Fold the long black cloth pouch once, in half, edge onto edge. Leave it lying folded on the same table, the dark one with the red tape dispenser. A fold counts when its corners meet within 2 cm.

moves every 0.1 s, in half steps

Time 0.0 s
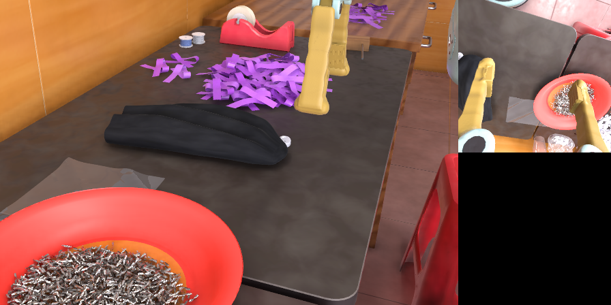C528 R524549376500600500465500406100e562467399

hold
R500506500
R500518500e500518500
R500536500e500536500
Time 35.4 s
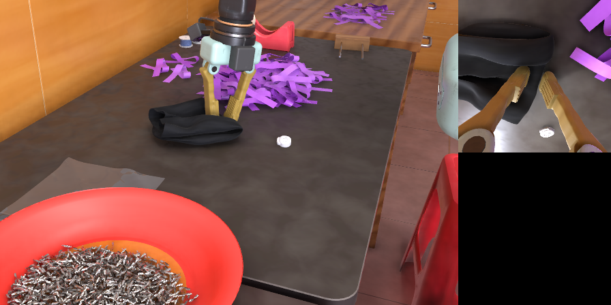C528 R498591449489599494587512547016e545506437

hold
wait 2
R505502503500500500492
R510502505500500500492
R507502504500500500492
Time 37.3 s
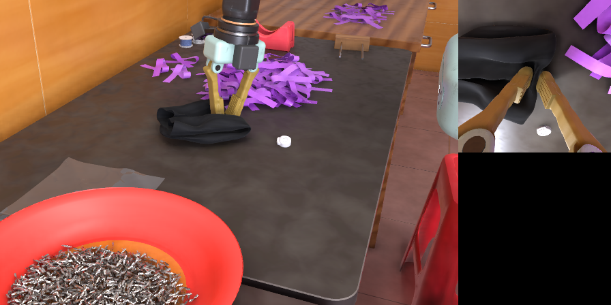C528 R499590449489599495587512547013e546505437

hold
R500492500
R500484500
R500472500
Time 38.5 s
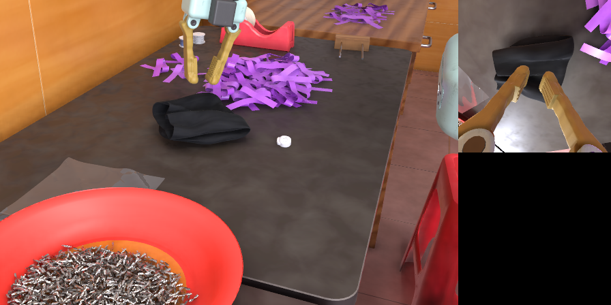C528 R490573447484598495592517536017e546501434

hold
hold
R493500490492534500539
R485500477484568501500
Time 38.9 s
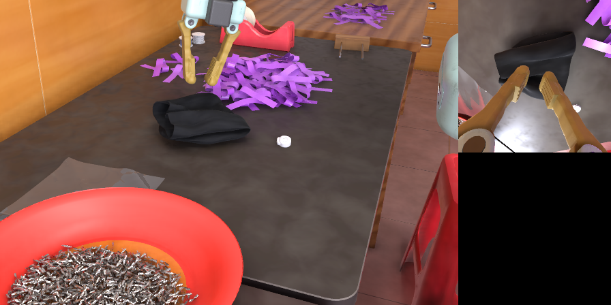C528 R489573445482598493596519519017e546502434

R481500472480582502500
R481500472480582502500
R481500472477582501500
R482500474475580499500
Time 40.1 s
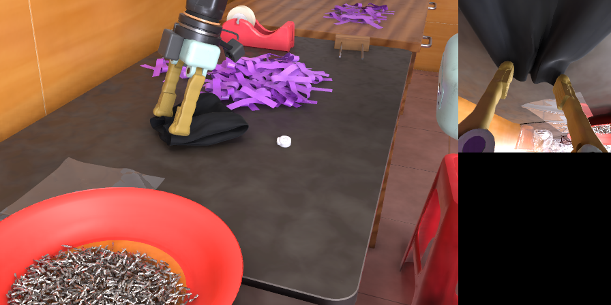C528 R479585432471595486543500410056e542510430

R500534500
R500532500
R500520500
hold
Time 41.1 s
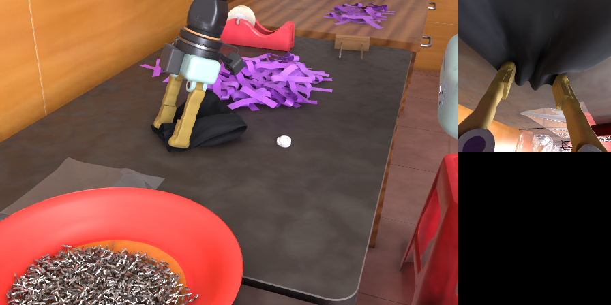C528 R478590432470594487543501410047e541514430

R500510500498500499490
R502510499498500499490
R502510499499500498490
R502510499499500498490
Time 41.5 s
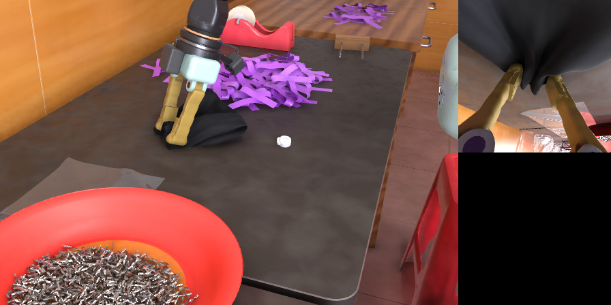C528 R479590432470594486543501410029e541513430

R500510500499500498490
R500508500499500498490
R499508498499500498490
R501508498500498500491
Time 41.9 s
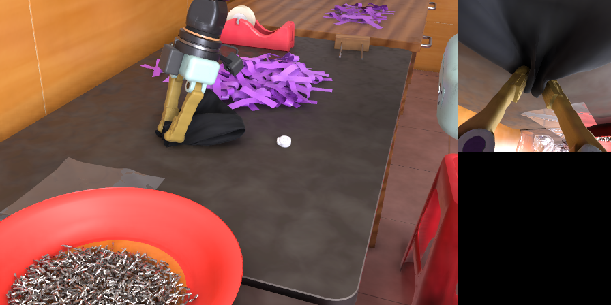C528 R478590432470595486543500410012e541514430

R502508499500498500492
R502506499499500498494
hold
hold
hold
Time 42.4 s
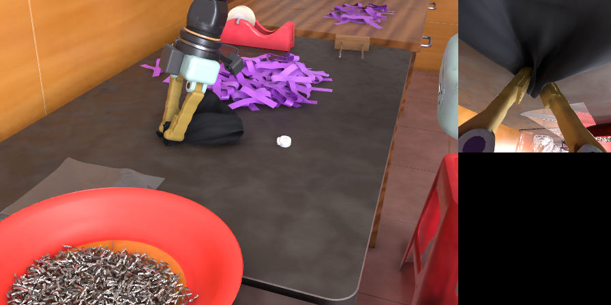C528 R479590432470595486543500410007e541514430

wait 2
R500506500500500500540
R500504500500500500540
R500504500499500498540
R500502500499500498540
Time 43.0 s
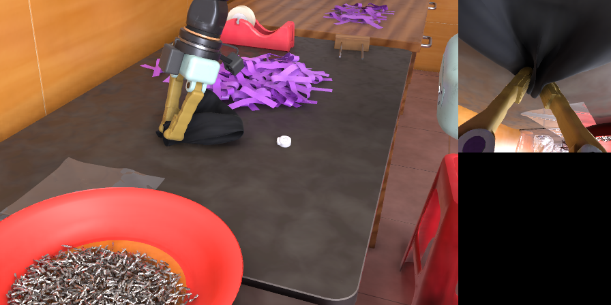C528 R479590432471595486543500410013e541514430

R500496500500500500540
R502486499500498500526
R500470500
R499454498498502501500
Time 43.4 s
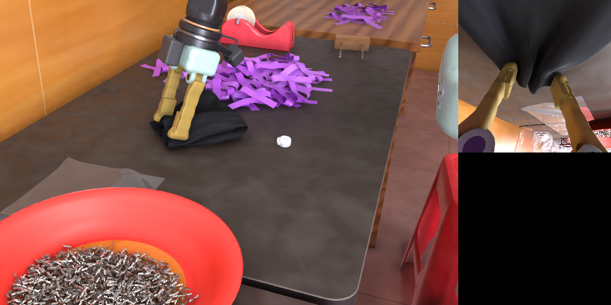C528 R478585432471595486543500410047e542511430

R495438491496516501500
R490430480492534502500
R483440465484562503500
R478458456476584503500
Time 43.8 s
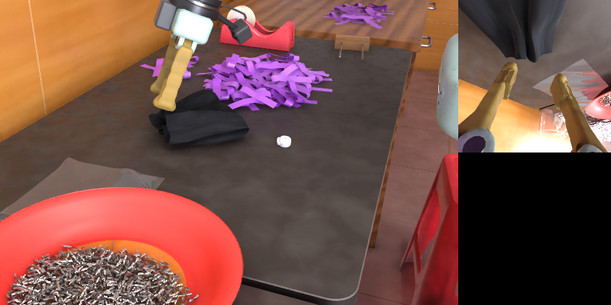C528 R476572427464593489510493401048e544502427

R476480455471594502500
R477494457468596504500
R478500461464594505500
R478500463462594507500
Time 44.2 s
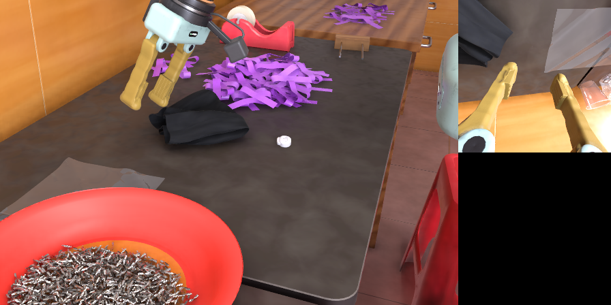C528 R471571418456590496446470421048e544500420

R481500466461594508500
R482500468458594506500
R482502470456592507500
R483504472456590507500
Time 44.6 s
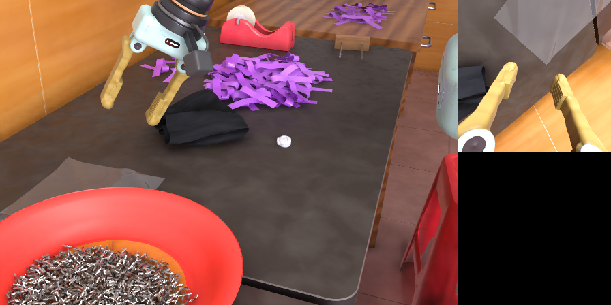C528 R467571411451587501414451484048e544501415

R486504475455590509500
R487504479451590511500
R488504483448588509500
R490504488450580509500
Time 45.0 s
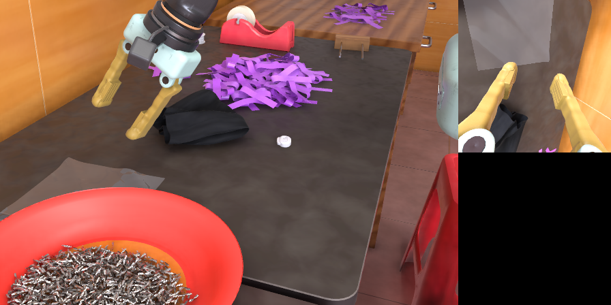C528 R464572407447584504431453555048e543504411

R494504494468550505500
R499502496488520502500
R500500500
hold
hold
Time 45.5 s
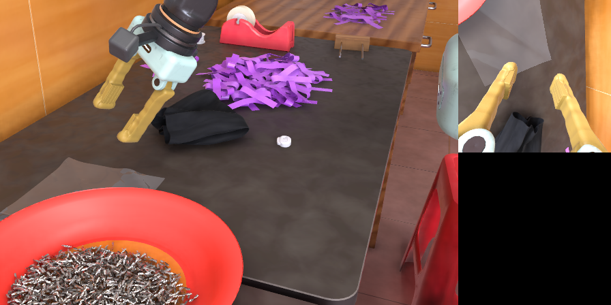C528 R464572406446584505441458569048e543505411

R500500500
R509502508493506496486
R522506525482520489500
R532508538474532485500
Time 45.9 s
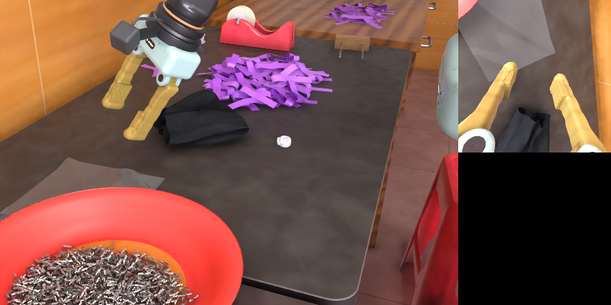C528 R467573409450587502447468578048e543504412

R538508543472536483500
R538508543473536481500
R538510543477538478500
R536510541481540479500
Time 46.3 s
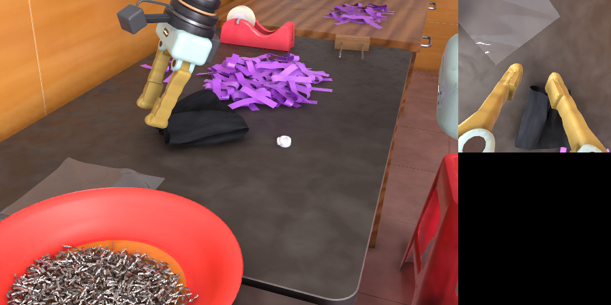C528 R475575419463593497468490594034e544501419

R538510543483540478500
R531506532487532483500
R515504516
hold
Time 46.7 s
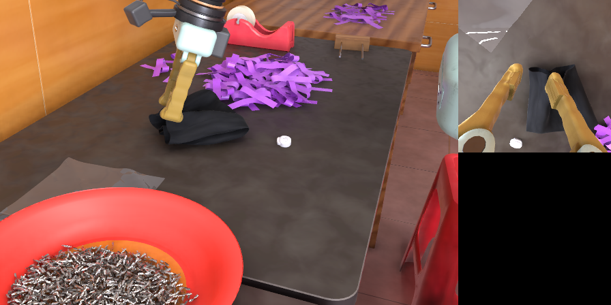C528 R480576424470595495485500599034e544501423

R500500500501500498500
hold
R500500500
hold
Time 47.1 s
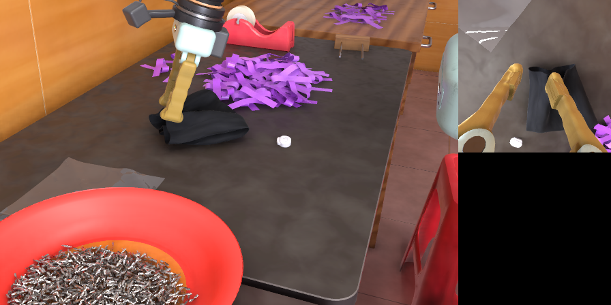C528 R480576424471596496485500599034e544501423

R500516500
R502544501
R502556501
R501546502
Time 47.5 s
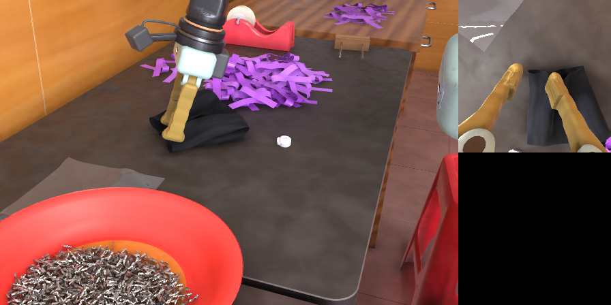C528 R480585424472596496485500599034e542505423

R500534500
R500530500
R500524500
hold
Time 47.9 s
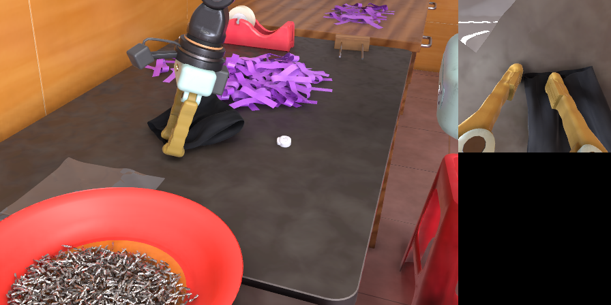C528 R480590424471596496485500599033e541509423

R502508499
R500508500
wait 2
R500508500498500499466
hold
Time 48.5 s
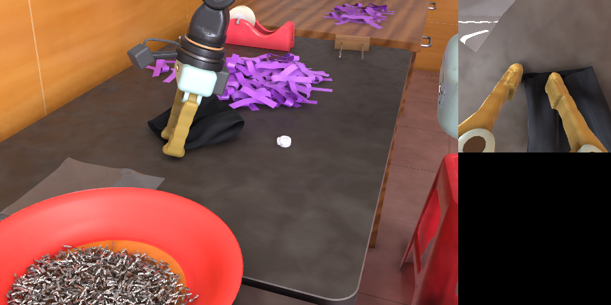C528 R480590424471596496485500599033e541509423

hold
hold
R499504498500500500500
R502502499
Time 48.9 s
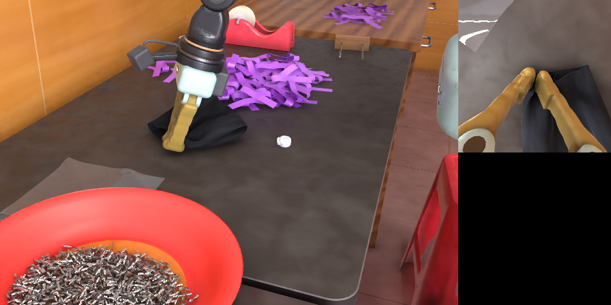C528 R480590424471596496485500599002e541509423

hold
R500502500
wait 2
R500502500500500500520
R500500500
R500498500
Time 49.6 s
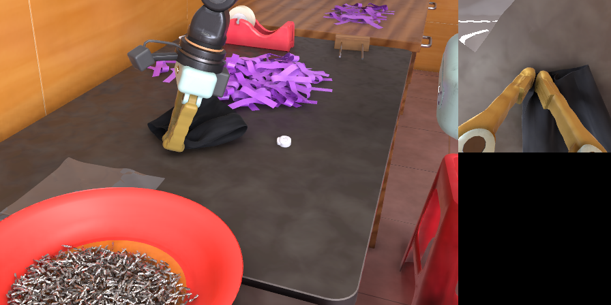C528 R480590424471596496485500599002e541509423

R500496500
R500492500
R500486500
R500472500
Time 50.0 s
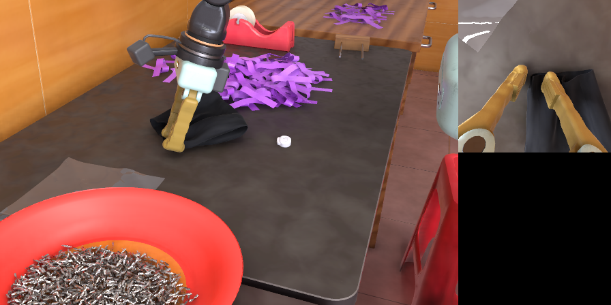C528 R480588424471596496485500599022e542508423

R500460500500498500500
R498450499502492501500
R493448496506484505500
R488456489511472507500
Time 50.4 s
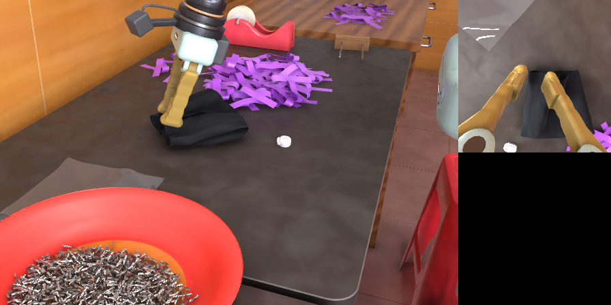C528 R479577423469595496477496597022e544502422

R483470486517460509500
R481482487520456511500
R481488487520458511500
R489494491512474507500
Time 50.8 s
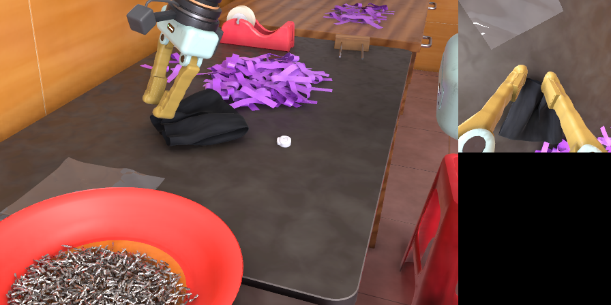C528 R475574420463593499450481584022e544500420

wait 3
R500500500500500500540
R500500500500500500540
R500500500500500500540
R500500500500500500540
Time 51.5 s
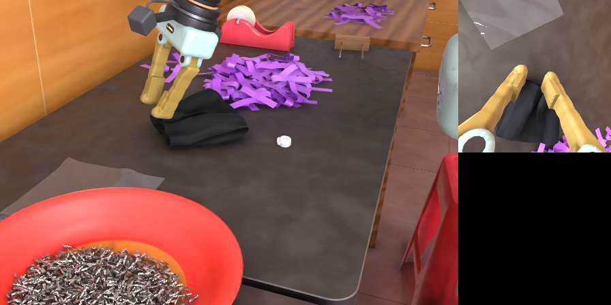C528 R475574420463593499449480584023e544500419

R500500500500500500540
R500500500500500500540
R500500500500500500540
R501500502500500500535
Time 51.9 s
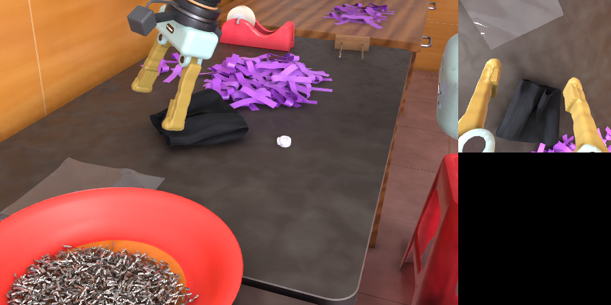C528 R475574420463593499449480583098e544500419

hold
hold
hold
hold
R511500515509468495460
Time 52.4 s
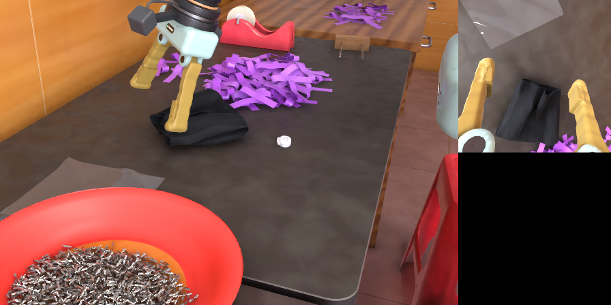C528 R475574421463593499446479582100e544500420

R522500531516438491460
R526500538520426490460
R526500536520424490500
R526502536522424489500
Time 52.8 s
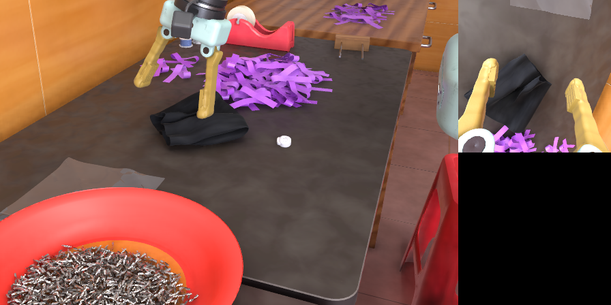C528 R481573428472596495411476538081e545499424

R525502534520424492460
R525502534519424492472
R525502534519424492500
R525508534518424490500
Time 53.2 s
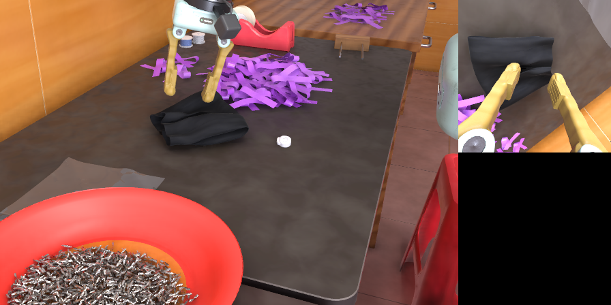C528 R486574436480598495404480481040e545500428

R522514533516426491500
R518534526515438493500
R514552519509456495500
R509554508505476496500
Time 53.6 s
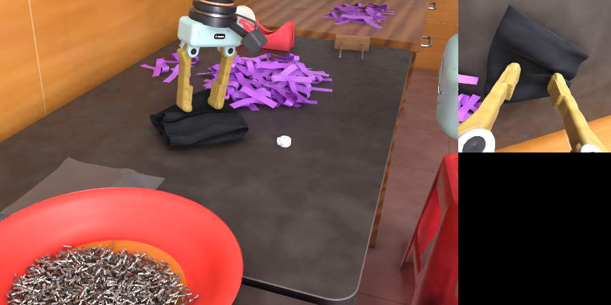C528 R490582441487599496419487444040e544505431

R504544499
R502526479
R502512460
R504504451
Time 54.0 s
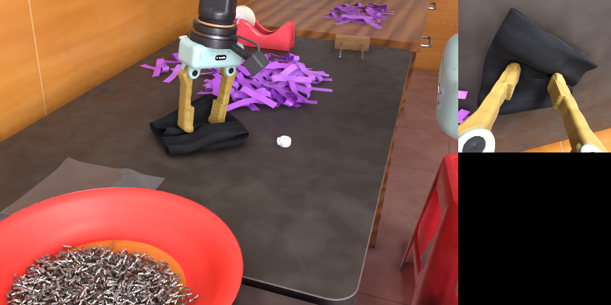C528 R490587435487599497419488442040e543507429

R506498452
R505478467
R502460487
R500446515
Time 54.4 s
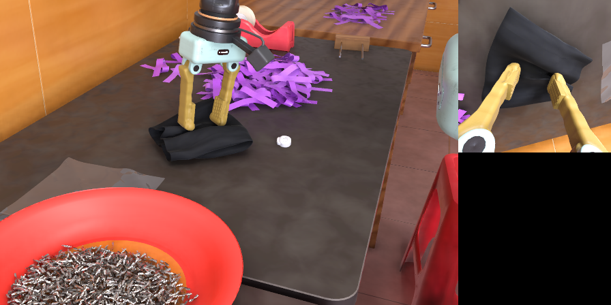C528 R491582430487599497419488442040e544502425

R501444537498500499500
R503466558495500497500
R503494566494498495500
R503506545
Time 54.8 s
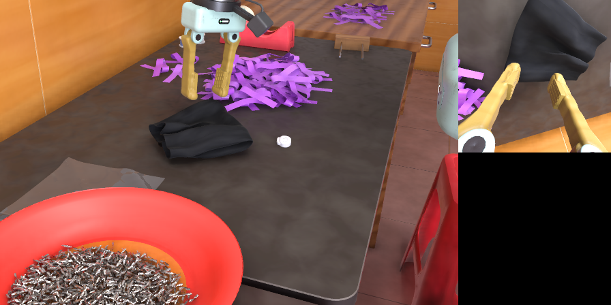C528 R491576441489599494419487442040e545502431

R501504516499500498500
hold
hold
R503512511500488500520
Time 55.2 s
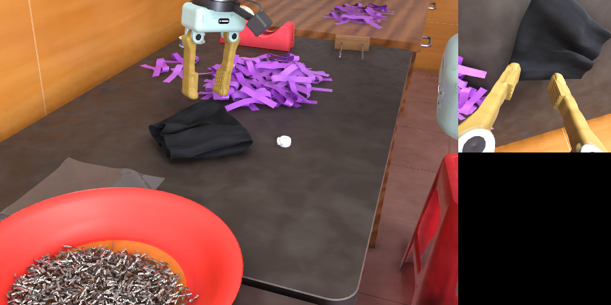C528 R491576442489599494420488441040e545503432

R508526520498476501500
R510534518496480501500
R505534509498488501500
R503532503
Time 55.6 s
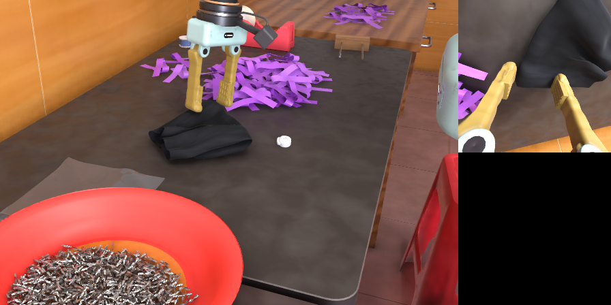C528 R493583445490599490428486432059e544507435

R500530500
R500530500500500500500
R500528500
R500516500
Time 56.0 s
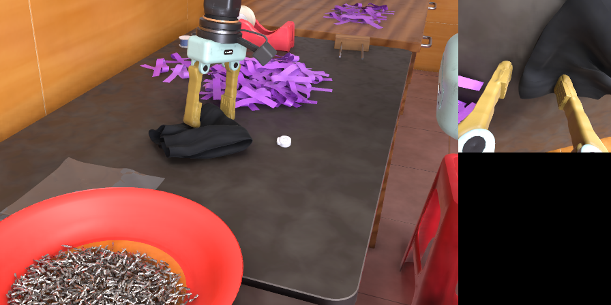C528 R493590445490599490428486432060e543511436

hold
R500500500
hold
hold
R506500506498500501470
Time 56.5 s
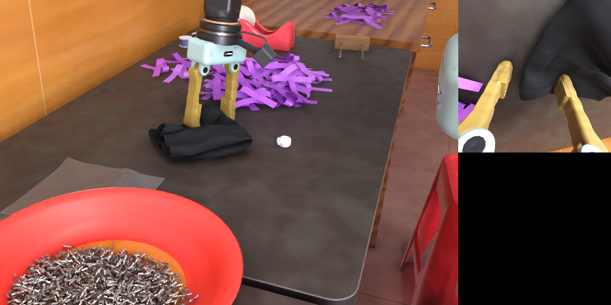C528 R493590445490599490428486432060e543512436

R512500511497500503500
R512500513
R512502511497500503500
hold
